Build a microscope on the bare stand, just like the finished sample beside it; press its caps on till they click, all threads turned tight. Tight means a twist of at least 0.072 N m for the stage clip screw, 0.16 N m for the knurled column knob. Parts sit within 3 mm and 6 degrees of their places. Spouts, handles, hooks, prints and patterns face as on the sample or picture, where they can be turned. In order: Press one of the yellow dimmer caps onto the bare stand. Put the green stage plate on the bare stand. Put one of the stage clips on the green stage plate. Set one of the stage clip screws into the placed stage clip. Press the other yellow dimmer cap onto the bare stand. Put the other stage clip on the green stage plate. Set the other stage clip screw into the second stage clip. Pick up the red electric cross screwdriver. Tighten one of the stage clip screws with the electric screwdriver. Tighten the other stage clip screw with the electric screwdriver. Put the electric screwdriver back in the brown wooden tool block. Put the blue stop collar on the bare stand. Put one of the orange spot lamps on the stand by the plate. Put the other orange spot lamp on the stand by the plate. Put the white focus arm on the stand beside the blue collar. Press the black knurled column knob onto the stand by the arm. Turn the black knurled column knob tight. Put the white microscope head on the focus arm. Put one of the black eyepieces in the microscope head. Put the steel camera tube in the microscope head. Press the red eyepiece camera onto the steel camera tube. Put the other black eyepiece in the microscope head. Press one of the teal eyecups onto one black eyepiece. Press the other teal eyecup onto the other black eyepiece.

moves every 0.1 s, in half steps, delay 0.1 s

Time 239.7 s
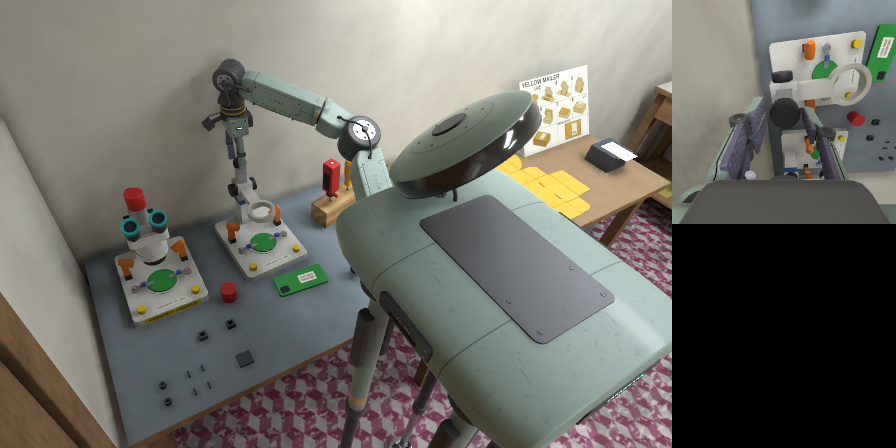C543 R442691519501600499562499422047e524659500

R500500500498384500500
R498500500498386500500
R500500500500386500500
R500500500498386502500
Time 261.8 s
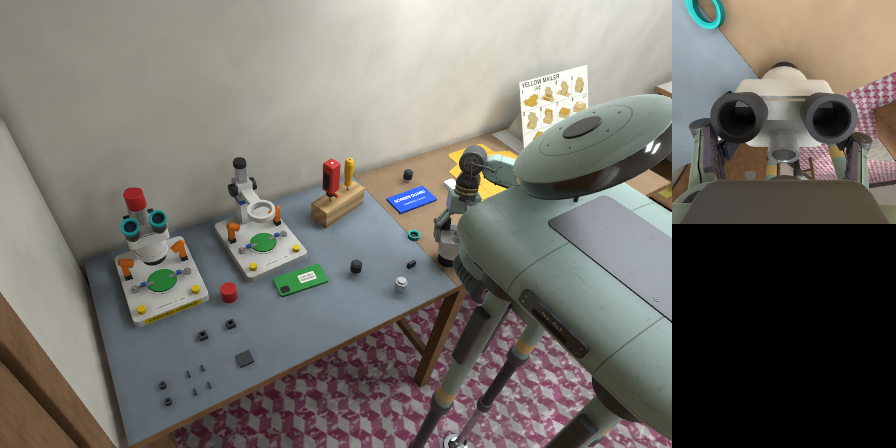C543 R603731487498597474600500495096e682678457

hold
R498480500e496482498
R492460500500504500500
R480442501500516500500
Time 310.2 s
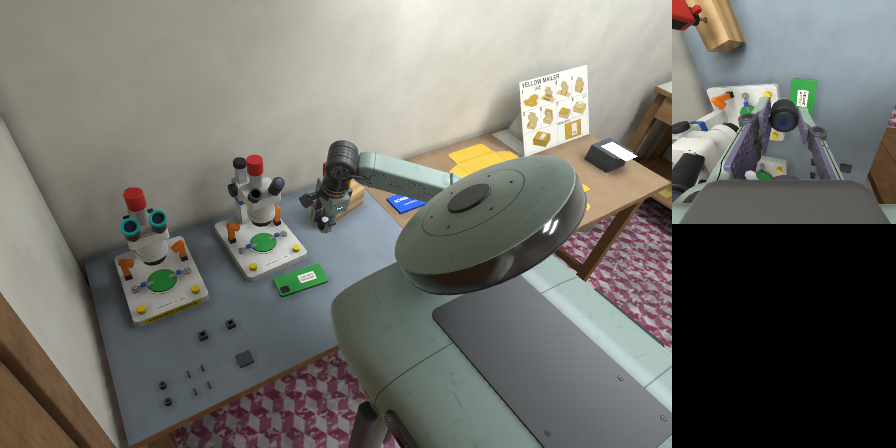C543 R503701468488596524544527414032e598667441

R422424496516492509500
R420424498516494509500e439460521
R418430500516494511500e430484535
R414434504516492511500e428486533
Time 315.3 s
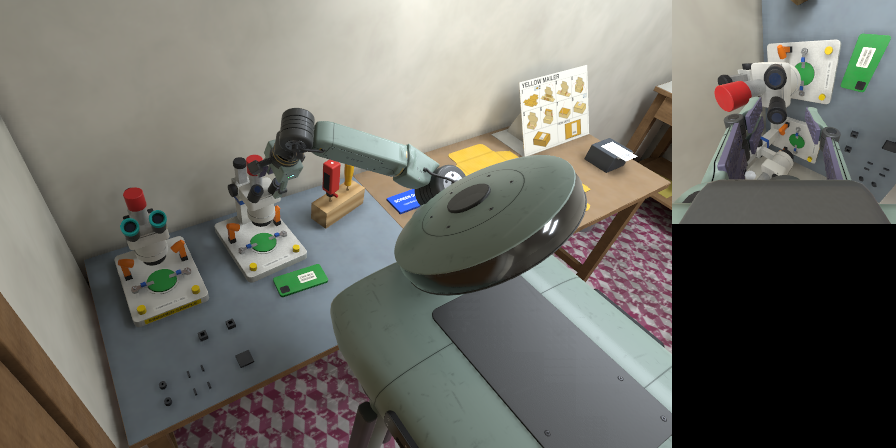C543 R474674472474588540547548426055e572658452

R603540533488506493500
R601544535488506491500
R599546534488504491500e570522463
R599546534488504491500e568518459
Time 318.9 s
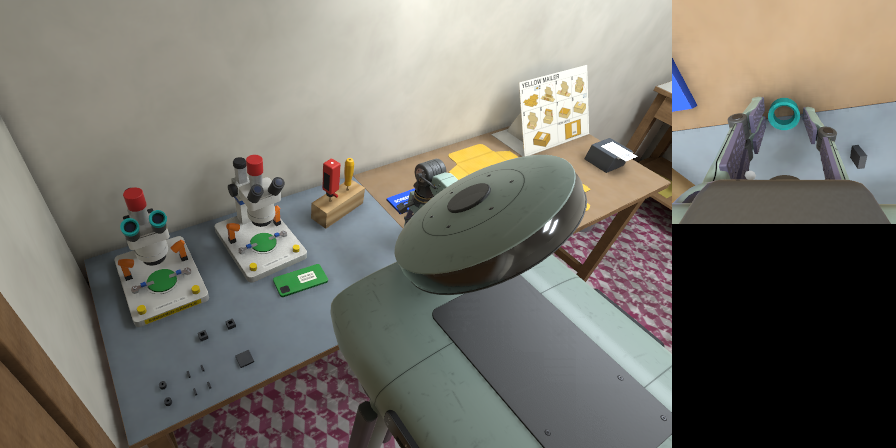C543 R580752512500600500536500407044e616696429

R500500500500500500462
hold
hold
hold
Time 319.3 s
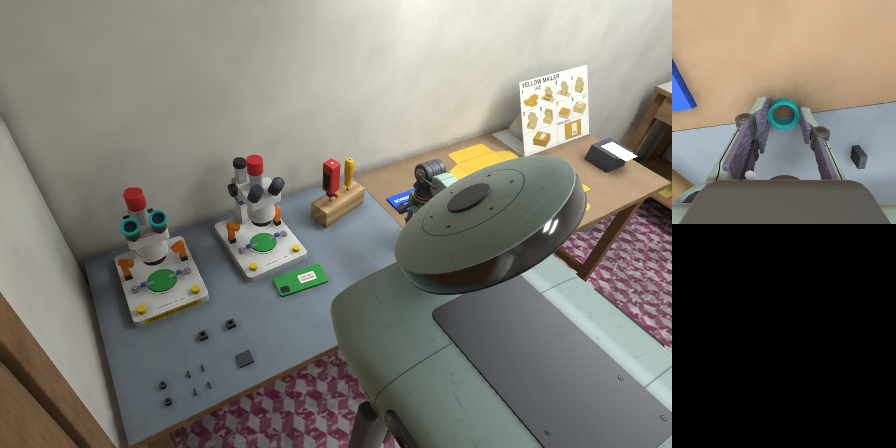C543 R580752512500600500536500407037e616696429

hold
R498480498
R494456498
R476428491504498502500
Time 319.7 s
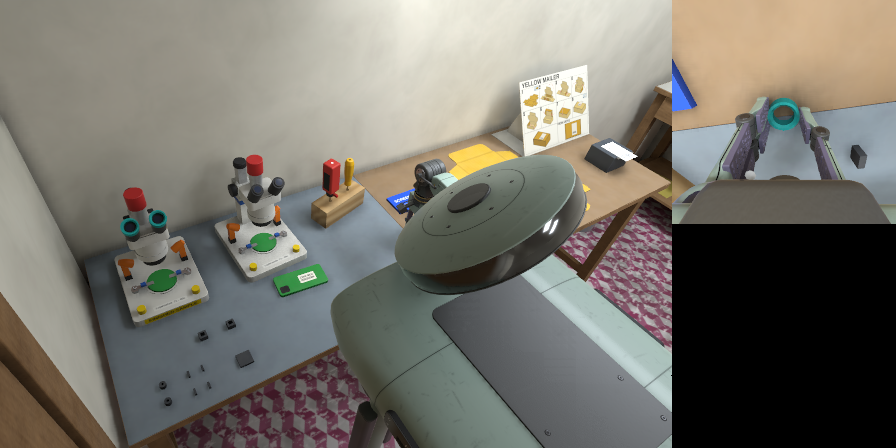C543 R580751512500600500536500407037e616695429

R457416482508496504500
R439412473512494505500
R427416469512494505500
R417422466512494505500
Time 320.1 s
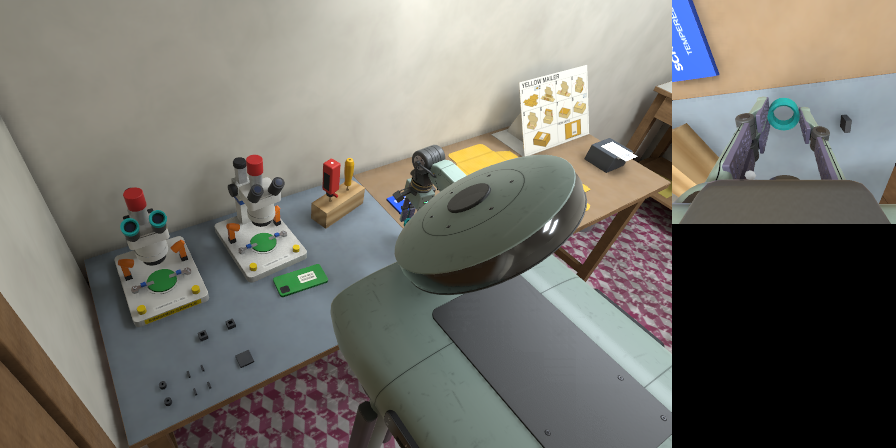C543 R570732507498600507539507408037e617686426

R413428466510494506500
R412432464510494506500
R410432464510494506500
R410436462512496507500e483476515
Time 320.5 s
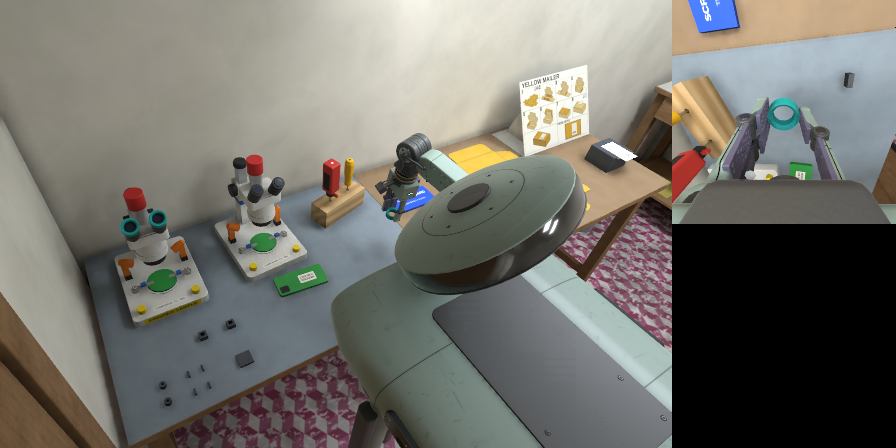C543 R555719501494599514542515410037e616681427

R408436462512496507500
R406438462512494507500
R406438464510494506500
R406440464510494508500
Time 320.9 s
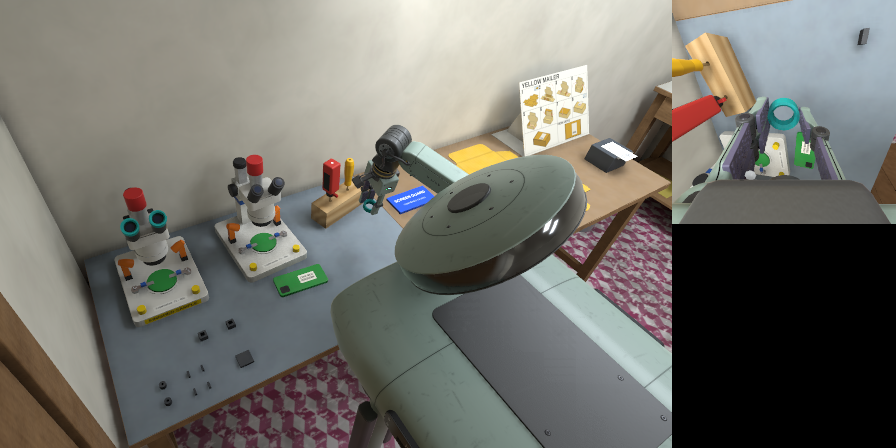C543 R533704492489597523544525414037e610673431

R406440464510494508500
R406442462512494507500
R404442462512494507500
R402442462512494507500
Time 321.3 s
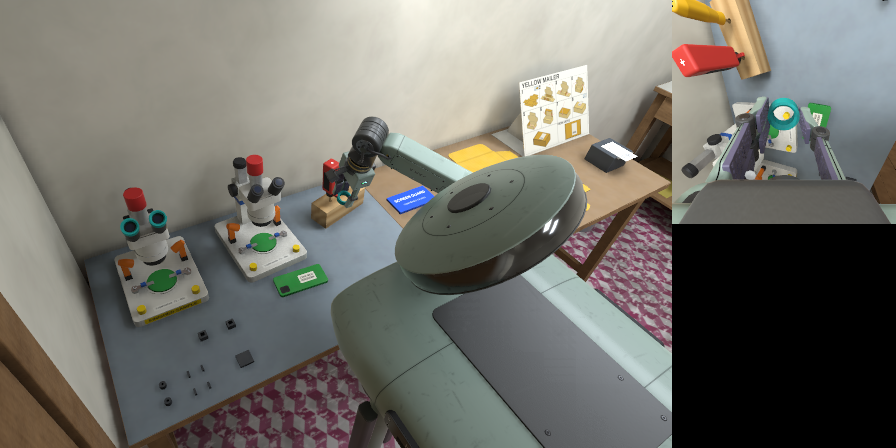C543 R516693485484594529546533418037e604666435

R404444464510494508500e442470535
R400446463510494508500e432482545
R397450465512494509500e426480543
R395452467512494507500e416484546
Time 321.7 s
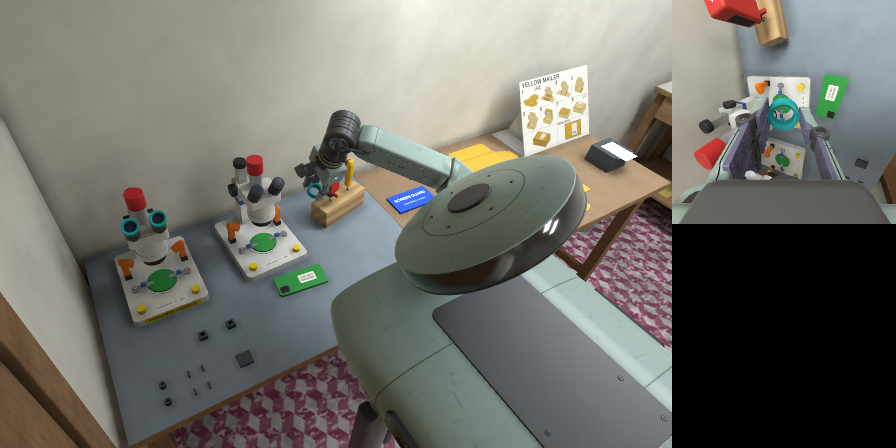C543 R496681477478591535547541422037e592659441

R397458469512494507500e414486542
R395476479510496506500e406500546
R400494490508496506500e414502538
R428514501e443508525
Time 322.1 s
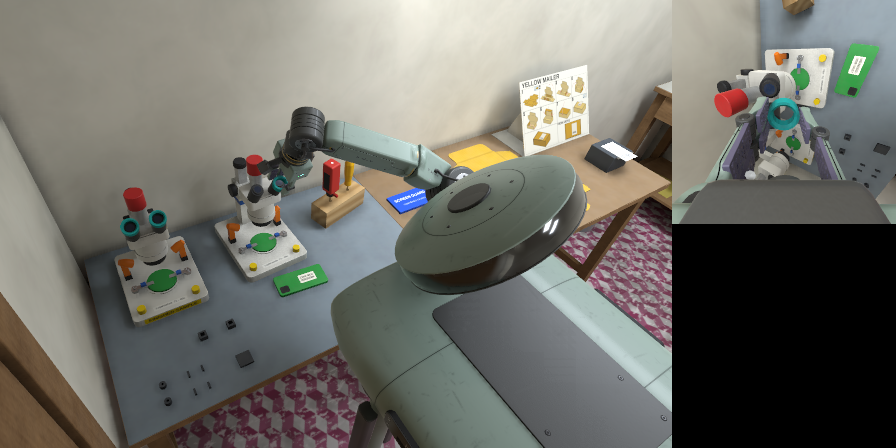C543 R471673471473587542548550428037e568656452

R460524508
R486520509502500502500
hold
hold
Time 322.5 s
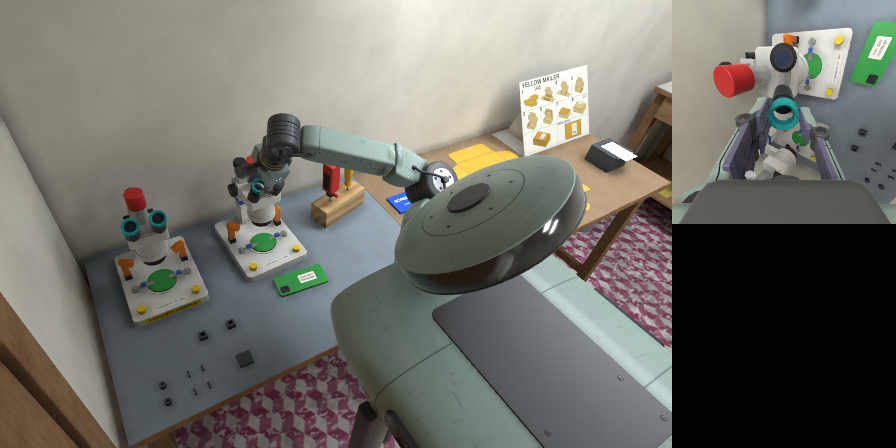C543 R463677472471586543548552429037e565657454

hold
R500502502
R498504504
R498508506
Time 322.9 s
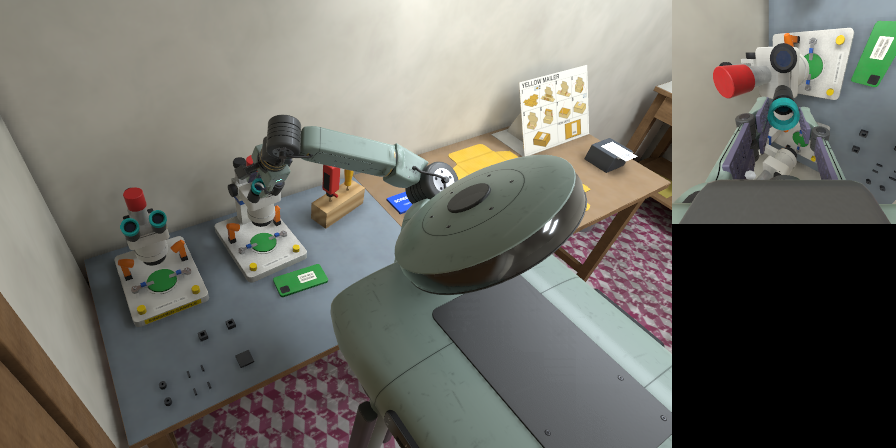C543 R463677472471586543548552429037e565658454

R496510506
R496510506
R496510504
R498510504
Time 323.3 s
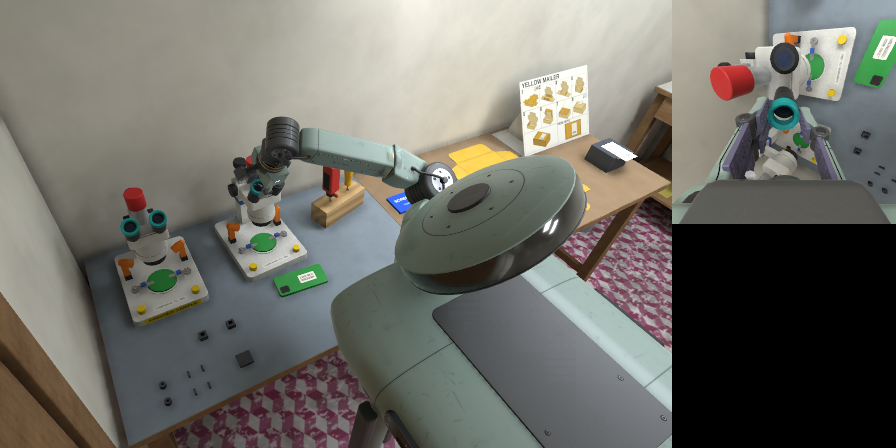C543 R463679473471586543548552429037e564658455

R498510506
R498510506
R496510506
R496510506
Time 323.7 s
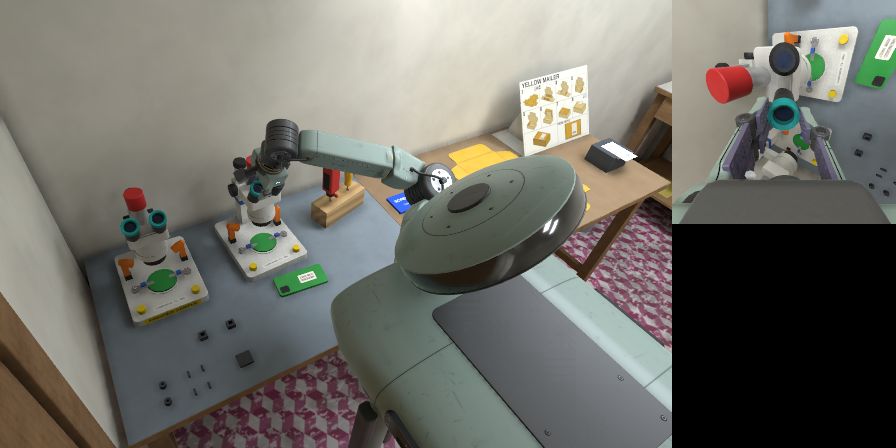C543 R462680474471586543548552429037e564659455

R496514508
R494518510
R493522512
R491526514
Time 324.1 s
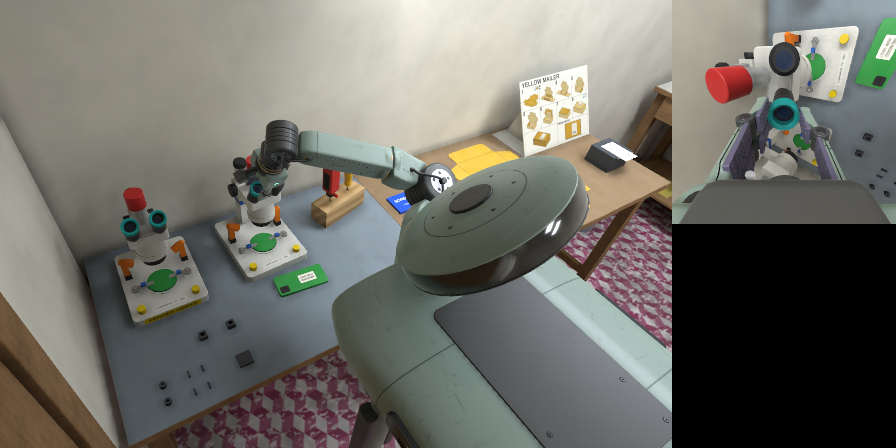C543 R462681474471585543548552429037e564659455

R498504504
R500502502
hold
hold
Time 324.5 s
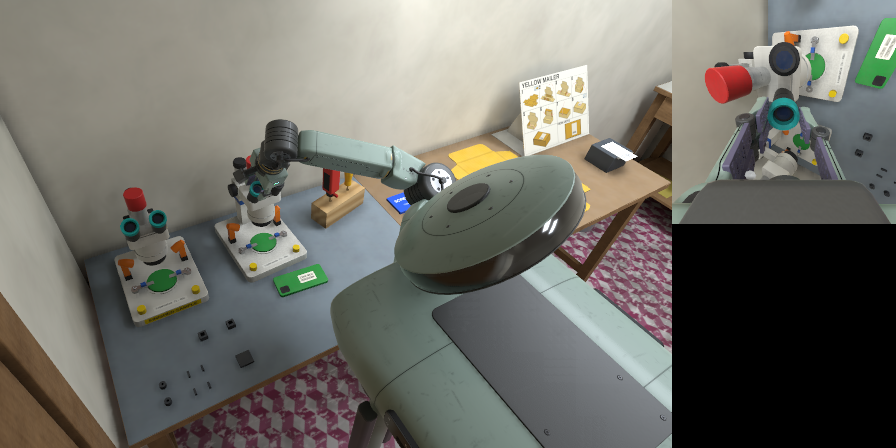C543 R462681474471586543548552429037e564659455

hold
hold
R500500500
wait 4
R500500500500500500514
hold
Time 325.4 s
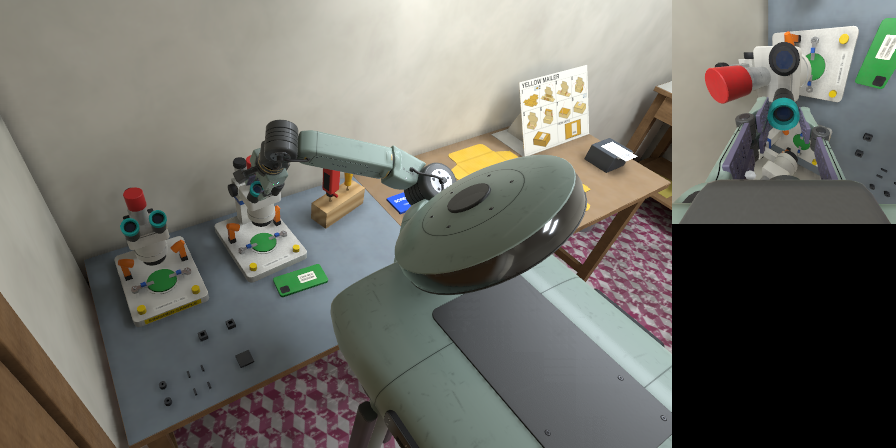C543 R462681474471585543548552429037e564659455

hold
hold
hold
hold
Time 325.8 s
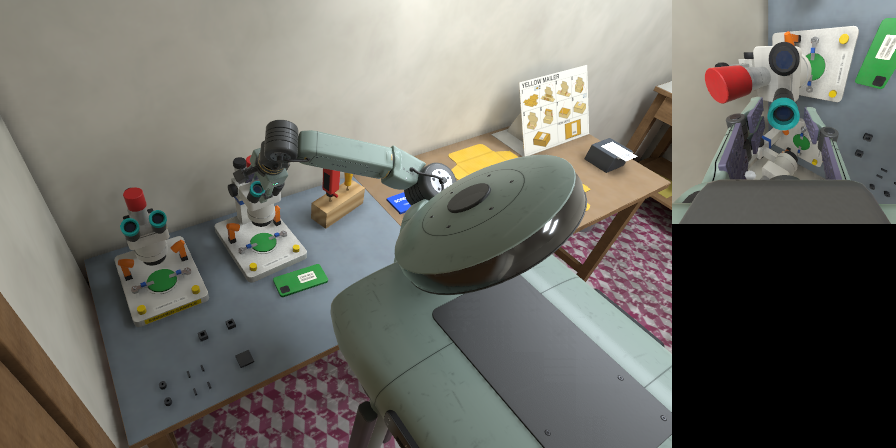C543 R462681474471585543548552429051e564659455

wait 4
R500494500
R500492500
R500494500
hold
hold
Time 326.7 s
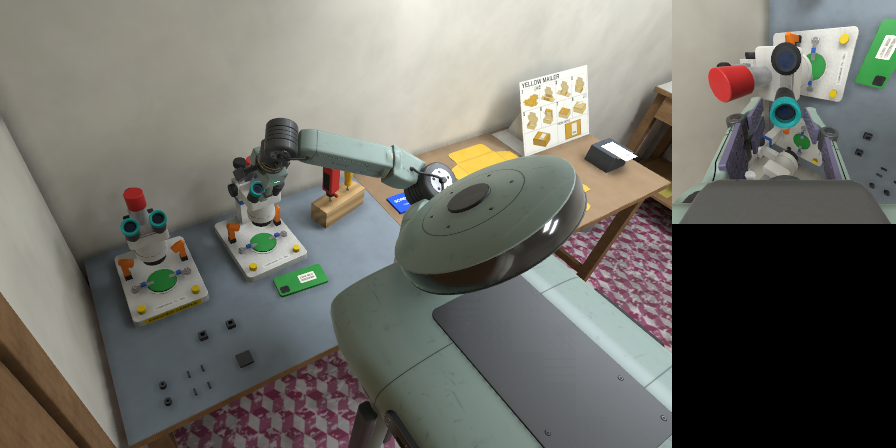C543 R462680474471585543548552429051e564659455

R506486492
R517474487498500500504
R543472486496500498500
R570484491494502496500
